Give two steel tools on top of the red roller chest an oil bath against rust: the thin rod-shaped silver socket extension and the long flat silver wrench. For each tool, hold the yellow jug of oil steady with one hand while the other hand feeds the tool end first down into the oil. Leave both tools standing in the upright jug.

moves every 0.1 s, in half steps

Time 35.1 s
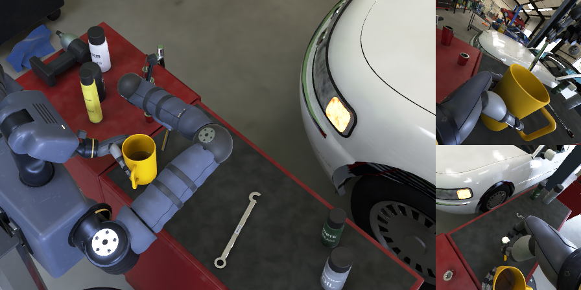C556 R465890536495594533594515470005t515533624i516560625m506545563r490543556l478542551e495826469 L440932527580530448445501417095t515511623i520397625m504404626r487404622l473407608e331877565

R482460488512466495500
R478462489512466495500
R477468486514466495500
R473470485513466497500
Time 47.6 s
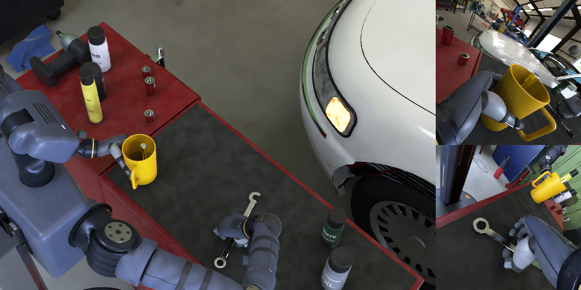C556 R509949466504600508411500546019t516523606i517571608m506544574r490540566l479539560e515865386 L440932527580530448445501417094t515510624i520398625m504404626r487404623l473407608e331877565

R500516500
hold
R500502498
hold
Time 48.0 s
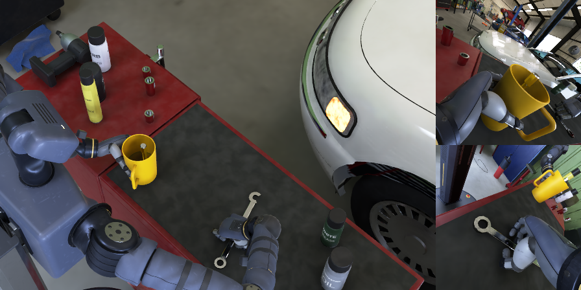C556 R508950466504600509411500545019t516523606i517570607m506544574r490540566l479539560e515866387 L440932527580530448445501417094t515510624i520398625m504404626r487404623l473407608e331877565

Rt501504500i500497501
R500500498t501505500i500496501
hold
Ri500495500
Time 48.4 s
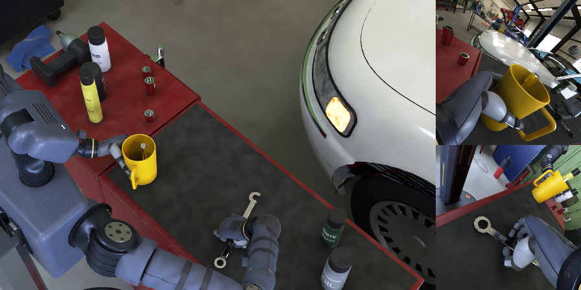C556 R508950466504600508411500545013t517527606i517567608m506544574r490540566l479539560e515866387 L440932527580530448445501417094t515510624i520398625m504404626r487404623l473407608e331877565

Rt500502500i500495500
Lt502482504r501504500
Rt500502500i500495500
Rt500503500i500495501
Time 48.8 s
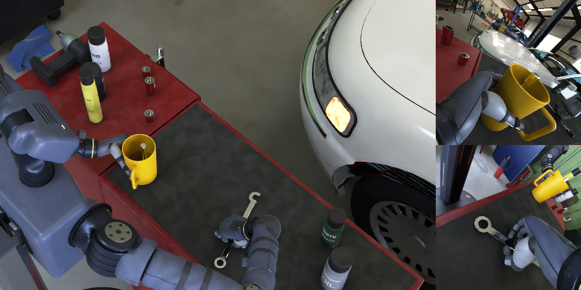C556 R509950466504600508411500545009t517529607i518562607m506544574r490540566l479539560e515866387 L440932527580530448445501417095t515511623i520397625m504404626r487404622l473407608e331877565

Rt500503500
Rt500501500i500500501
Rt501506496i501494496m500500498r500500499l500500499
Rt502514492i503487491m500500497r500500497l501500497
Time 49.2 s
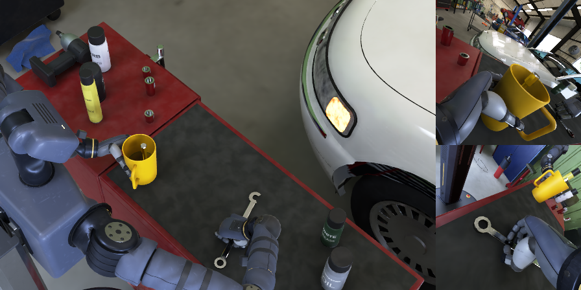C556 R509950466504600508411500545006t517531607i518560608m507544574r490540566l479539560e515866386 L440932527580530448445501417096t516511623i520397625m504404626r487404622l473407608e331877565

Rt502519489i504482488m500500497
Rt502518490m500500497r500500497
Rt501520489i503480488m500500497r500500497l501500497 Lt500481504r500504501
R500500500t502520489m500500497
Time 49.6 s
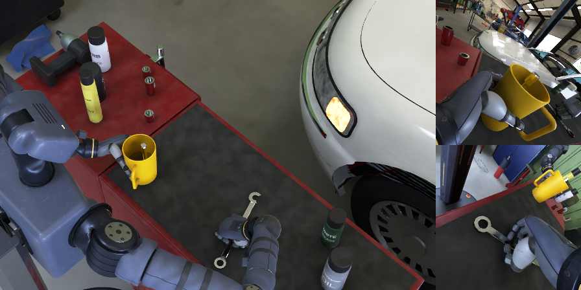C556 R509950466504600508411500545005t518532606i519560608m507544570r490540562l479539556e515866386 L440932527580530448445501417096t516511623i520397625m504404626r487404622l473407608e331877565

Ri504480487m500500497r500500497
R500500502m500500497r500500497l500500498
R492494506495506503500
R485486513492512506500m500500497r500501497l500500498
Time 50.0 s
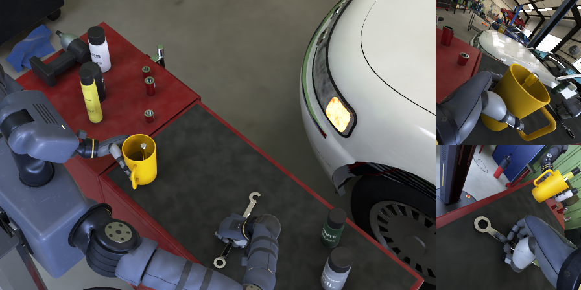C556 R508950466504600508411500546004t518532607i518559608m507544567r491540559l479539554e515866387 L440932527580530448445501417095t515511624i520397625m504404626r487404623l473407608e331877565

R480478516490516506500
R475474519488518507500
R474472521487522509500m500501498r499501499l500501499
R473470524487524511500
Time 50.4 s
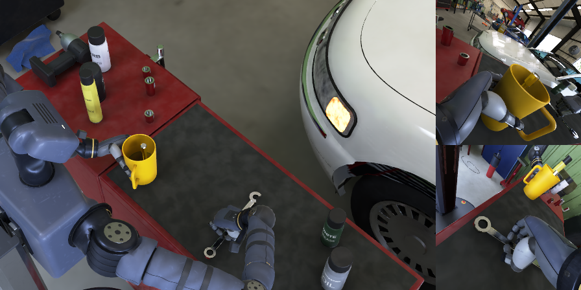C556 R503945470498600498419500559005t518532607i518559608m507544564r490541557l479540552e516864389 L440932527580530448445501417095t515511623i520397625m504404626r487404623l473407608e331877565

R473468528487526513500
R470466532486528515500r500501499l500501499
R471466534486528515500
R473464537486528515500
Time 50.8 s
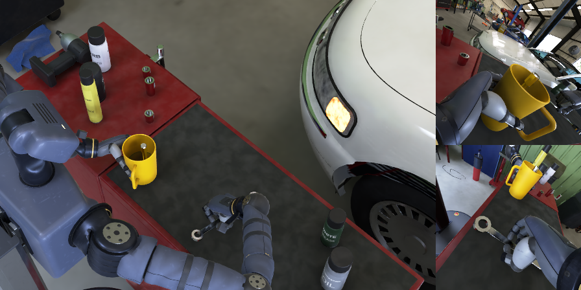C556 R496938477486598489433499574005t518532607i518559608m507545563r490542556l478541551e517863393 L440932527580530448445501417095t515511623i520397625m504404626r487404623l473407608e331877565

R475464537488530518500
R479464536489530518500
R483466535491530518500 Lt499481504r500503500
R487468536491530520500
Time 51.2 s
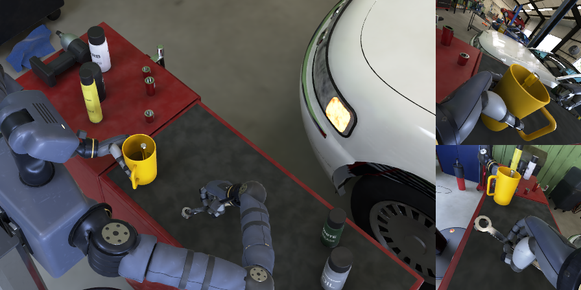C556 R491930485469594485452498588005t518532607i518559608m507545563r490542556l478541551e519862397 L440932527580530448445501417095t515511623i520397625m504404626r487404623l473407608e331877565

R491468537493530521500
R495468538495530521500
R497470536495530521500
R497470536495530521500
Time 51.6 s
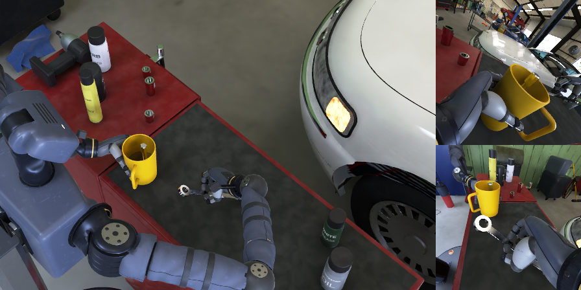C556 R488923493451587489474497596005t518532607i518559608m507545563r490542556l478541551e519862399 L440932527580530448445501417096t515512623i520397625m504404626r487404622l473407608e331877565

R495470536495530521500
R495470536495530521500
R498472533497528520500
R501474529499528520500
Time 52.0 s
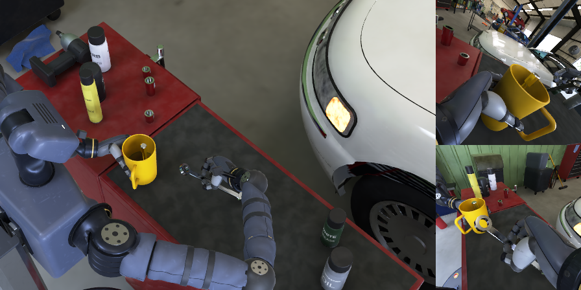C556 R487916502436577499496498600005t518532607i518559608m507545563r490542556l478541551e519862401 L440932527580530448445501417096t515512623i520397625m504404626r487404622l473407608e331877565

R504476526501530521500
R509478523503530521500e500492492
R512480519505530522500e500488490 Lt501480504
R512480517507530522500e499492487
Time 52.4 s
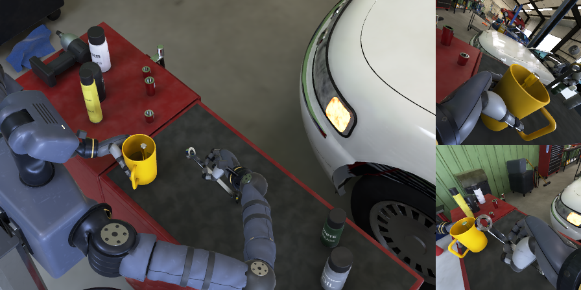C556 R489910508426566516519498598005t518532607i518559608m507545563r490542556l478541551e519860399 L440932527580530448445501417096t515511623i520397625m504404626r487404622l473407608e331877565

R513482515507530520500e497498485
R515482516507530520500e497500487
R513482515507530520500e497500487
R509480514507528520500e498498491
